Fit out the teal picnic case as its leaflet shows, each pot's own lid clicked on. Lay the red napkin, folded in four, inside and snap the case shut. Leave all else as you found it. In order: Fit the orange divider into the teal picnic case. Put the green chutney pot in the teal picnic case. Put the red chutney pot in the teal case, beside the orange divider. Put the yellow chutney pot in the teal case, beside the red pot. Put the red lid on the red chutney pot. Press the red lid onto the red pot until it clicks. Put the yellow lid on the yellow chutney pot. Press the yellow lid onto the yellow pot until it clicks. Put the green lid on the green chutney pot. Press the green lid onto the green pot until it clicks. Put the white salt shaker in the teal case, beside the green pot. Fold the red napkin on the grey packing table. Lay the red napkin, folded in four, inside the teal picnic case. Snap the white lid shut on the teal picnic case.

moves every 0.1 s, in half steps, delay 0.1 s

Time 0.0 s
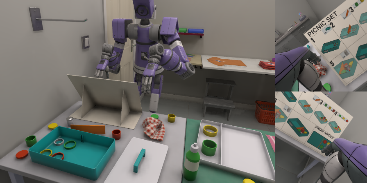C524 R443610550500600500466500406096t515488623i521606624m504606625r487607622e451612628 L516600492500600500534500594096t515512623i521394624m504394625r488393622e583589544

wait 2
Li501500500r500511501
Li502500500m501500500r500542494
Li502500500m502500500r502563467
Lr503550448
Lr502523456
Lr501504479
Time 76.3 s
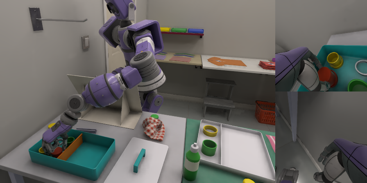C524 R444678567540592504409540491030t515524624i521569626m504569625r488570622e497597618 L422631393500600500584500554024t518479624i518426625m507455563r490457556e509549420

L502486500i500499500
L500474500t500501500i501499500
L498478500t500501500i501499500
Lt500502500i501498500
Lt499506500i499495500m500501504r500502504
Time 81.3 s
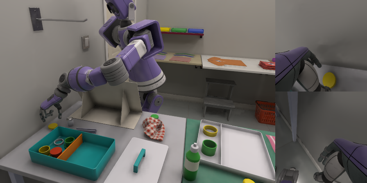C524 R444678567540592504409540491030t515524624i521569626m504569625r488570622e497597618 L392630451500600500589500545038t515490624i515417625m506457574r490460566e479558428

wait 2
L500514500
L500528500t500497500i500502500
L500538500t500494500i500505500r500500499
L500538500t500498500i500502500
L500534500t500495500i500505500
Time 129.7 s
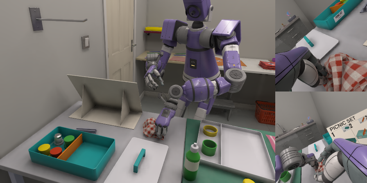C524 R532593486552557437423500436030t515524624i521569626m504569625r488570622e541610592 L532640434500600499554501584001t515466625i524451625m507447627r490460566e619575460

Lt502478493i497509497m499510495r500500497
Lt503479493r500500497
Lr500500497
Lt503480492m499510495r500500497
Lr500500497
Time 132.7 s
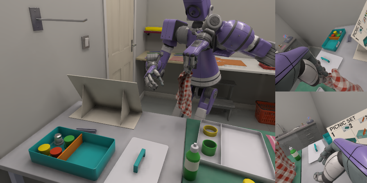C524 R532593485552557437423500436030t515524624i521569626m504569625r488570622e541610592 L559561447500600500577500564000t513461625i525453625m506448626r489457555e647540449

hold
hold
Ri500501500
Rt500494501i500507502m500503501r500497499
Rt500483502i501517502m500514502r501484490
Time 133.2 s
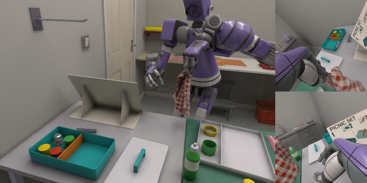C524 R532593485552557437423500436033t515523625i521572626m504570625r488570622e541610592 L559561447500600500577500564000t513461625i525453625m506448626r489457555e647540449

Rt500471500i502528500m501527501r502474473
Rt500471497i502527497m502530499r502475455
Rt500480497m502523498r502488459
Ri501508498r501497474
Rr500499492
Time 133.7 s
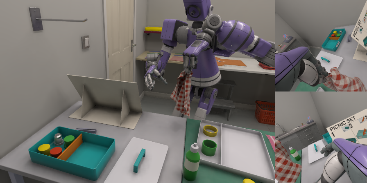C524 R532593485552557437423500436096t515490623i523604625m506604626r490540572e541610592 L559561447500600500577500564000t513461625i525453625m506448626r489457555e647540449

Rr500500496
hold
hold
hold
hold
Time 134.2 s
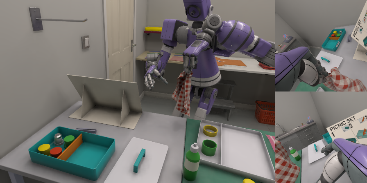C524 R532593485552557437423500436096t515488623i524606624m506606625r490540566e541610592 L559561447500600500577500564000t513461625i525453625m506448626r489457555e647540449

hold
hold
hold
hold
hold
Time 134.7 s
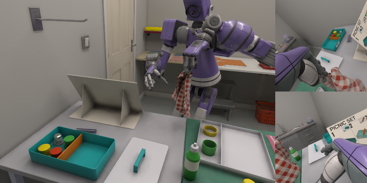C524 R532593485552557437423500436096t515488623i524606624m506606625r490540566e541610592 L559561447500600500577500564000t513461625i525453625m506448626r489457555e647540449

hold
hold
hold
hold
hold
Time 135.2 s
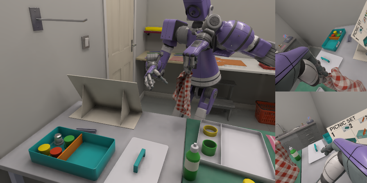C524 R532593485552557437423500436096t515488623i524606624m506606625r490540566e541610592 L559561447500600500577500564000t513461625i525453625m506448626r489457555e647540449

hold
hold
hold
hold
hold
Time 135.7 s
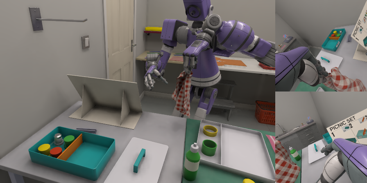C524 R532593485552557437423500436096t515488623i524606624m506606625r490540566e541610592 L559561447500600500577500564000t513461625i525453625m506448626r489457555e647540449

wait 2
R500496488501494496500t500507501i500497501m500497500 L502496502500508500500
R501492474503486493500t500513501i500492501m500492500 L505494505500516500500
R502488458507478487500t500515501i500489501m500488500 L507490505500524500500
R504486448509472485500t500513500i500489500m500488500e435464443 L509488506500528500500
R503482442509468483500t500513500i500490500m500488500e426454441 L511486508500532500500
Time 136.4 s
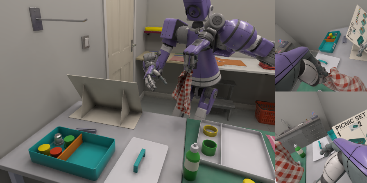C524 R533592479563555446431507428079t515502624i524595626m506596625r490540566e536608586 L560559448500600500584500554000t513461625i525453625m506448626r489457555e649540450

R501482441509468483500t500514500i500490500m500488500e437450435 L511486508500536500500
R501480439508466481500t500515500i500489500m500488500e442442432 L513484509502538500500
R504482438508466481500i500490500m500488500e443432434 L513484509502536500500
R502482437509468483500t500502500i500489500m500488500e448424431 L512486510500536500500
R501482439509470483500t500501500i500495500m500495500e464420424 L510486510500536500500
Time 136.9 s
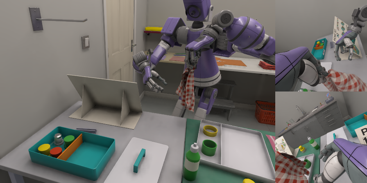C524 R535587465584547472458522412042t515521624i524579626m506577625r490540566e519593569 L563555450500600500597500525000t513461625i525453625m506448626r489457555e653539451

R503484442509470483500t500501500i500494500m500496500e485426418 L511486508500536500500
R504486448507474485500t500506499i500496499m500497499e505434418 L511486508500536500500
R504490458506480489500t500501500i500497500m500498500 L513486509502536500500
R501490472503486493500t500504499i500496499m500497499 L512482510502536500500
R502498488t500498500i501500500m500500501 L512486510500536500500
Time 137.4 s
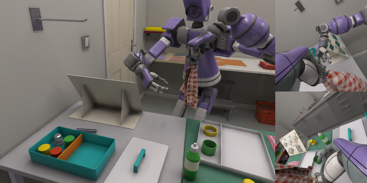C524 R536582452593536496484532407032t515524624i523571625m506571625r490540566e516575548 L566551453500600500600500492000t513461625i525453625m506448626r489457555e654539451

R501500496i500501500m500501500 L510484510500536500500
Rt500498501 L510486510500536500500
R498502500500500500500 L510486510500536500500
L511486508500534500500
L509488508500530500500t504481493
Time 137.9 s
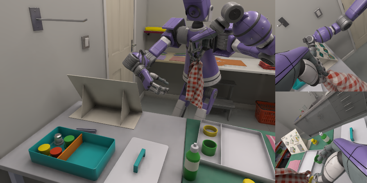C524 R536582451593536498486533407034t515522624i524571625m506571625r490540566e517572545 L569548455499600500592501460000t513461625i525453625m506448626r489457555e652539450

L507490505500522498500
L506494503500516498500e494492499
hold
L502500500500502500500
hold
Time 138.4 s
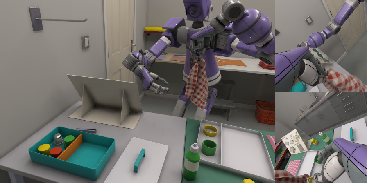C524 R536582451593536498486533407034t515522625i524571625m506572625r490540566e517572545 L570546456500600500584500446000t513461625i525453625m506448626r489457555e649538450

hold
hold
hold
hold
hold
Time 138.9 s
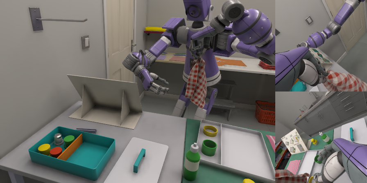C524 R536582451593536498486533407034t515522625i524571625m506572625r490540566e517572545 L570546456500600500585500447000t513461625i525453625m506448626r489457555e649538450

hold
hold
hold
hold
hold
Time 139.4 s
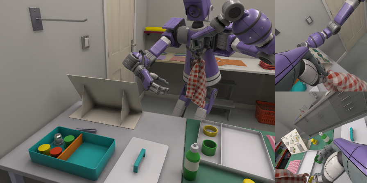C524 R536582451593536498486533407034t515522625i524571625m506572625r490540566e517572545 L570546456500600500585500447000t513461625i525453625m506448626r489457555e649538450

hold
hold
hold
hold
hold
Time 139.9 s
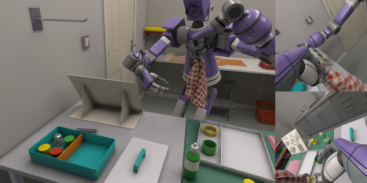C524 R536582451593536498486533407034t515522625i524571625m506572625r490540566e517572545 L570546456500600500585500447000t513461625i525453625m506448626r489457555e649538450

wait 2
R516506499
R537512499
R558518497
R568522495500500502500t500502500i500498500m500498500
R570524497t500505499i500499500m500499500
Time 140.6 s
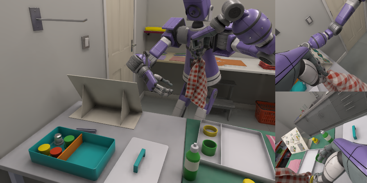C524 R543584451593536498486533407034t515522625i524571625m506572625r490540566e520575546 L570546456500600500585500447000t513461625i525453625m506448626r489457555e649538450

R564522498t501510498i500496499m500497499r500500498
R553520498t500502500i500499500m501500500r500499500
R547518499t500504500i500497500m500498500r500500499e507514505
R539514499t499495501i500501501m500500501r500500501e497506506
R533514500e497504504
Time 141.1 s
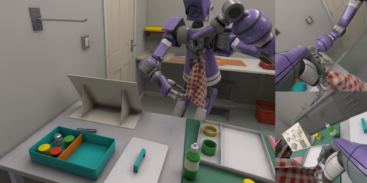C524 R558590450593536498485533407025t515529624i524568625m506569625r490540565e525582547 L570546456500600500585500447000t513461625i525453625m506448626r489457555e649538450

R518508499i500501500
hold
R500500500
Rt500503500i500497500m500497500
Rt500505500i500495500m500495500
Rt500505500i500495500m500495500
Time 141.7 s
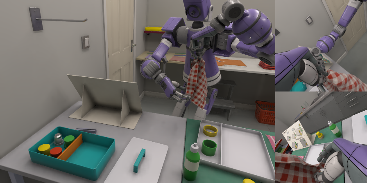C524 R563592450593536498485533407026t515526624i524567625m506568625r490540566e524583548 L570546456500600500585500447000t513461625i525453625m506448626r489457555e649538450

Rt500505500i500495500m500495500
Rt500504500i500495500m500495500
Rt500504500i500495500m500495500
Rt500504500i500495500m500495500
Rt500504500i500495500m500495500
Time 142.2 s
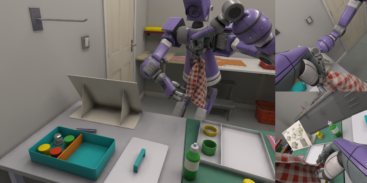C524 R563592450593536498485533407012t515533624i524560626m506560626r490540566e524583548 L570546456500600500585500447000t513461625i525453625m506448626r489457555e649538450

Rt500505500i500494500m500495500
Rt500505500i500494500m500494500
Rt500505500i500494500m500494500
Rt500505500i500494499m500494500
Rt500506500i500495499m500494500
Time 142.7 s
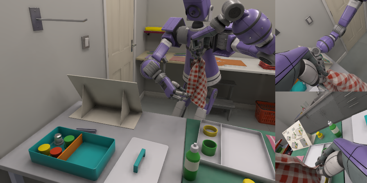C524 R563592450593536498485533407000t515539625i524552626m506552626r490540566e524583548 L570546456500600500585500447000t513461625i525453625m506448626r489457555e649538450

Rt500507499
Rm500497498
Rt501511496i498495498m499494496r500500499
Rt501517494i497492497m499491495r500500497
Rt502521492i496490496m498488494
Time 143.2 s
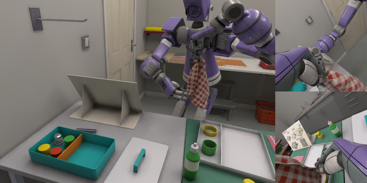C524 R563592450593536498485533407000t515540625i525549625m507550627r490540565e524583548 L570546456500600500585500447000t513461625i525453625m506448626r489457555e649538450

Rr500500497
Rr500500497
hold
Rr500500497
hold
Rr500501497
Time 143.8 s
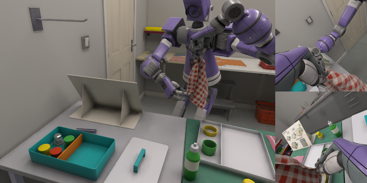C524 R563592450593536498485533407000t514541625i524549625m503546625r490540559e524583548 L570546456500600500585500447000t513461625i525453625m506448626r489457555e649538450

hold
Rr500501498
Rr500501499
Rr500501499
Rr500501499
Rr500501499
hold
R491496502501500506500 L497506495500494500500
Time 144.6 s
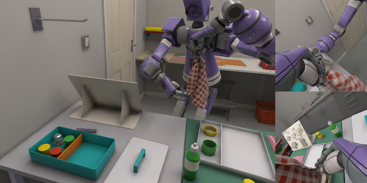C524 R563592450593536498485533407000t514541625i524549625m503546625r490543556e524583548 L570546456500600500585500447000t513461625i525453625m506448626r489457555e649538450

R482492507503502515500 L492516488500488500500
R471488511503504525500 L485526481500480500500
R465486514504506531500 L482532476500474500500
R459484515505506536500 L479536472500470500500
R459484515505506538500 L479536470500470500500
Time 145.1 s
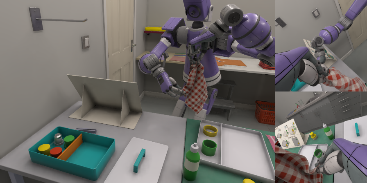C524 R555590453583556496475531408000t515541625i524549625m503545625r490543555e517578550 L567552451500600500593500463000t513461625i525453625m506448626r489457555e651540450

R459482515505506540500 L479540470500468500500
R459484515507506538500 L479538470500468502500
R461484515507506538500 L479538470498468500500
R461484515505508538500 L477538469498470500500
R459484515505506538500m502494496 L477538471500468500500
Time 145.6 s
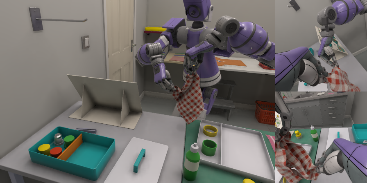C524 R543586457558581495459524412000t515542625i524549625m503545625r490543555e510568550 L561562443500600500600500491000t513461625i525453625m506448626r489457555e651543451

R459486515505506538500 L479540472500468502500
R461486513505506538500 L479538470498468502500
R461486515507506540500 L479540470500468500500
R459484515507506540500 L477538469500468500500
R461486515505508538500t502519492 L477538469500470500500
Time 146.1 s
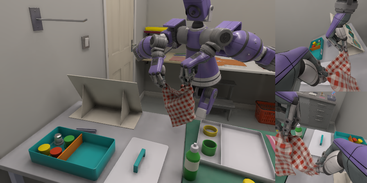C524 R531583461527596497448512415000t515542625i524549625m503545624r490543555e506560550 L555573435500600501598500520000t513461625i525453625m506448626r489457555e649547450

R463488513505506536500 L479536472498472500500
R467490512506506534500 L482532474498472500500
R474492509503504525500 L487526481498478500500e490502498
R482494507503502517500 L490518486500486500500
R489498504502502511500 L496508491500492502500
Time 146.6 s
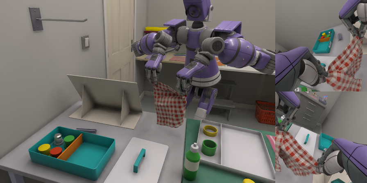C524 R523581463503600499442501418000t515542625i524550626m503545624r490543555e505555549 L551580430500600500592500539000t514461625i525453625m506448626r489457555e646549450

hold
hold
R500500502
hold
hold
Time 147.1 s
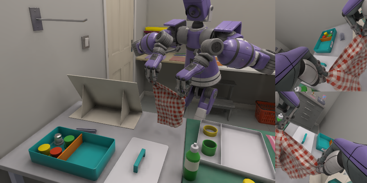C524 R522580464499600500442499419000t515542625i524550626m503545624r490543555e505554549 L551581429499600501591500542000t514461625i525453625m506448626r489457555e645549450

hold
hold
hold
hold
hold
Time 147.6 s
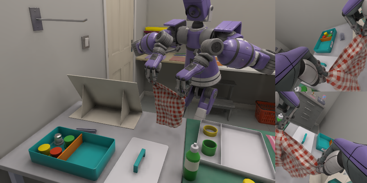C524 R522580464499600500442499419000t515542625i524550626m503545624r490543555e505554549 L551581429499600501591500542000t514461625i525453625m506448626r489457555e645549450

hold
hold
hold
hold
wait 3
R507492503 L506504503504500503500
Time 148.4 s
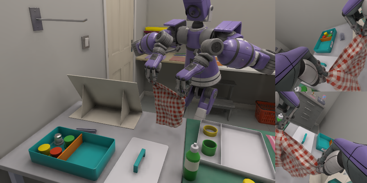C524 R522580464499600500442499419000t515542625i524550626m503545624r490543555e505554549 L551581429499600501591500542000t514461625i525453625m506448626r489457555e645549450

R517484505500502498500 L510510510511500508500
R527474507e504482489 L517518519518500514500
R535466507500504500500e505474485 L521524526523502519500
R539460507500506500500e506464481 L523526531526502523500
R541458508e506456481 L522528533530500524500
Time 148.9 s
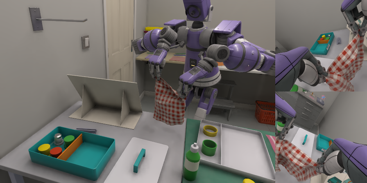C524 R528574465499600500440499420000t515542625i524550626m503545624r490543555e505551547 L553585434489598514591505542000t513461625i525453625m505448626r489457555e652550452

R541456508500504500500e505448485 L520528534530500524500
R539458509500506500500e509444483 L520530534528500524500m500509495
R537462509e509444485 L519528530526500521500t503490496i498500499m500502497r501501502
R533466506502504500500e508448489 L518526526525500519500t502505499i501488501m501489499r501501505
R526474505e508458491 L512520521519500516500t501517500i499482501m500483500r501502509
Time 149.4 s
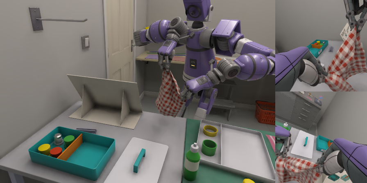C524 R539563468499600500436500423000t515542625i524550626m503545624r490543555e508535542 L558592444468586539589513544000t514460624i524449625m506445625r490458558e666551457

R518480503500502500500e505470497 L510514514512500510500t501520500i499479500m500481500r500502508
R507490503500502498500e502486498 L505508507507500505500t500514501i499484500m500488501r500501505
R502496500e502494498 Lt500505500i500492500m500495500
Lr500500501
hold
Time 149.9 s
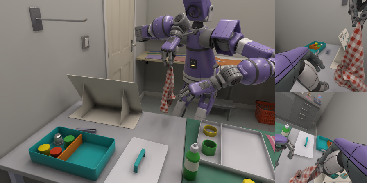C524 R541561468500600500435500424000t515542625i524550626m503545624r490543555e508531542 L559594446463582544588515545036t515479624i524428626m506427625r490460566e669552459

hold
hold
hold
hold
hold
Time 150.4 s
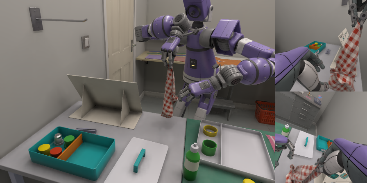C524 R541561468500600500435500424000t515542625i524550626m503545624r490543555e508531542 L559594446463582544588515545036t515479624i524428626m506427625r490460566e669552459

hold
L509482494
L517468495500498500500
L523478527504494501500
L524504566510488502500
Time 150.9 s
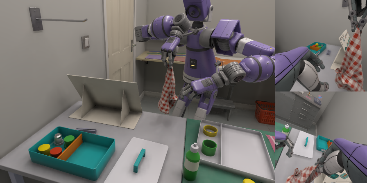C524 R541561468500600500435500424000t515542625i524550626m503545624r490543555e508531542 L561590446463582544587515546036t515479624i524428626m506427625r490460566e670550459

L527518570515480505500
L529518550519474508500
L530514524520472510500
L529510506520472512500
L528506491520472512500
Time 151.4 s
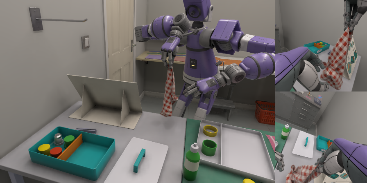C524 R541561468500600500435500424000t515542625i524550626m503545624r490543555e508531542 L569593458446571546573512567036t515479624i524428626m506427625r490460566e682538466

L527504485522472512500
L528502481522470512500
L529502477520470512500
L526502479519472510500
L522504480517474509500
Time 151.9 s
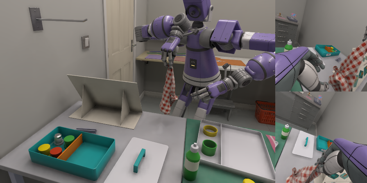C524 R541561468500600500435500424000t515542625i524550626m503545624r490543555e508531542 L575593453428556542552504585036t515479624i524428626m506427625r490460566e685531469

L517502485513482507500
L512502488509488506500
L507500493504492503500
hold
hold
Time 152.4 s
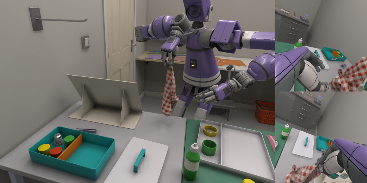C524 R541561468500600500435500424000t515542625i524550626m503545624r490543555e508531542 L578593451422550537543500590036t515479624i524428626m506427625r490460566e686530470

hold
hold
hold
hold
hold
